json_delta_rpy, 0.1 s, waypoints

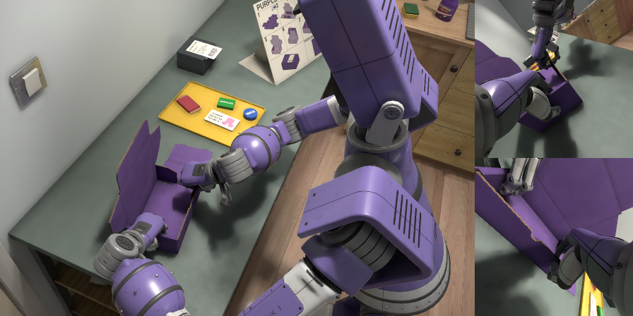R 422 -47 51, 4 -34 -94, 99 11 0, 0, tips 18 37 105, 18 59 107, 6 44 67, -10 42 59. L 455 140 44, 3 -22 -98, -2 98 -22, 5, tips 17 -39 123, 24 -59 125, 6 -59 124, -10 -43 55. Base. Camera 154 612 994, 16 -64 -75, -94 -33 8

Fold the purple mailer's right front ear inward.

{"right": {"position": {"x": 2.5, "y": -1.2, "z": 0.0}, "rotation": {"roll": -0.2, "pitch": 0.8, "yaw": 0.0}, "grip": 0.02, "thumb": {"thumb_x": 0.0, "thumb_y": -2.0, "thumb_z": 1.0}, "index": {"index_x": 0.0, "index_y": 2.0, "index_z": 0.0}, "middle": {"middle_x": 0.0, "middle_y": 0.0, "middle_z": 0.1}, "ring": {"ring_x": 0.0, "ring_y": 0.3, "ring_z": -0.3}}, "left": {"position": {"x": -2.7, "y": 1.6, "z": -15.8}, "rotation": {"roll": 0.5, "pitch": 1.6, "yaw": -0.1}, "grip": 0.00, "thumb": {"thumb_x": -1.0, "thumb_y": -6.0, "thumb_z": -2.0}, "index": {"index_x": -0.8, "index_y": 5.0, "index_z": -1.5}, "middle": {"middle_x": -0.1, "middle_y": 2.3, "middle_z": -1.0}, "ring": {"ring_x": 0.2, "ring_y": 0.1, "ring_z": 1.4}}, "base": {"forward": 0.6, "left": 0.2, "turn_left": 0.0}}
